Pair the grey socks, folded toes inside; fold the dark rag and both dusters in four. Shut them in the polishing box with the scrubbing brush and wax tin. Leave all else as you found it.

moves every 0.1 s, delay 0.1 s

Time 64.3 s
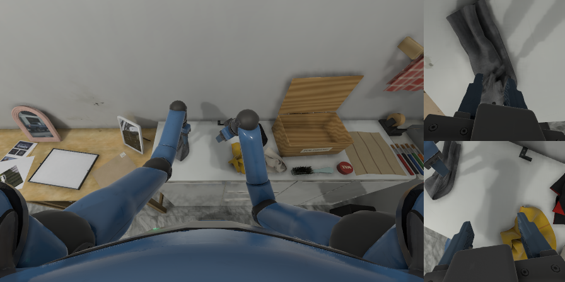C558 R518656355476591535582500557070e549647270 L460694371494599485593500464037e455631300 E500558

L498491516507489499540
L498492518507488498500
L498494519507487498500
L497497519507487499500
L497500517507487500500
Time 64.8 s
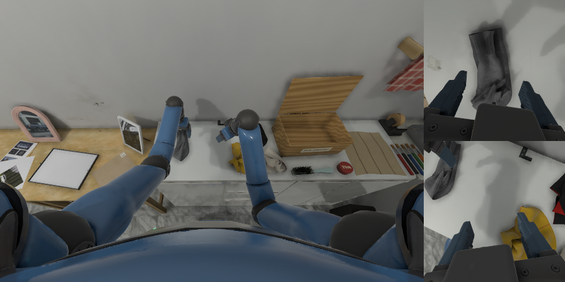C558 R518656355476591535582500557070e549647270 L459690380499600497599501486084e453629302 E500558

L496501517506488500500
L495502518506488500500
L495503519507487500500
L495504519506487500500
L495503516505490500500
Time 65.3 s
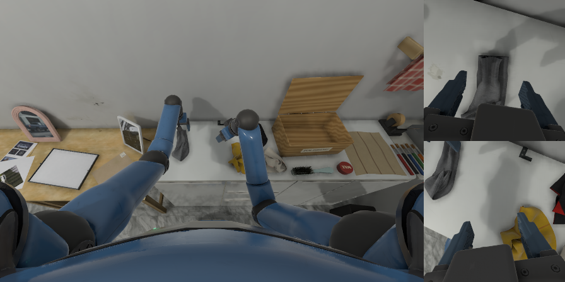C558 R518656355476591535582500557070e549647270 L456692390498600508599501510084e452627305 E500558

L497502511504494500500
L499502505502497500500
hold
hold
hold
L500502499
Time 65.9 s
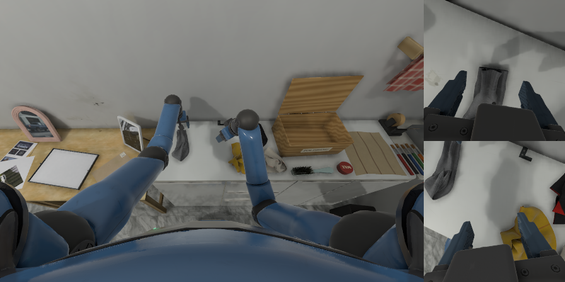C558 R518656355476591535582500557070e549647270 L455693394497599512598500519084e452624308 E500558

L500504499
L500505499499500500500
L501505499
L501505499
L500506499
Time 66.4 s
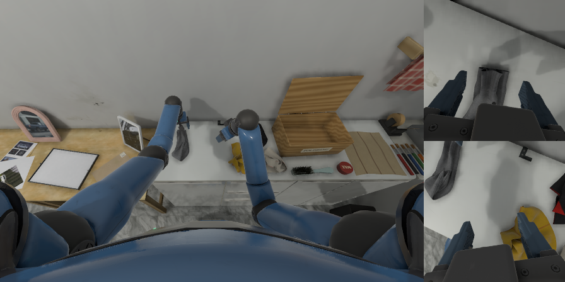C558 R518656355476591535582500557070e549647270 L455695394497599511598500519084e452623309 E500558

L500505499499500499500
L500505499
L500505499499500500500
L501505499
L501505500
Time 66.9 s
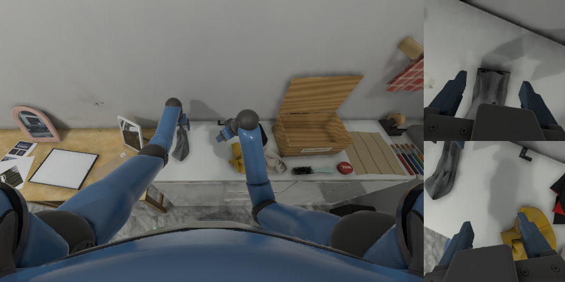C558 R518656355476591535582500557070e549647270 L455698394498599510598500519084e452622310 E500558

L500505499499500500500
L500505499
L500505499
L500505500
L500505500
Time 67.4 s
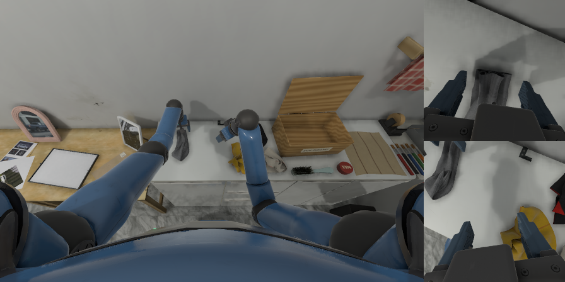C558 R518656355476591535582500557070e549647270 L456701393498600509598500519084e452620311 E500558

L500505499
L500505500
L500505500
L500505500
L500504500
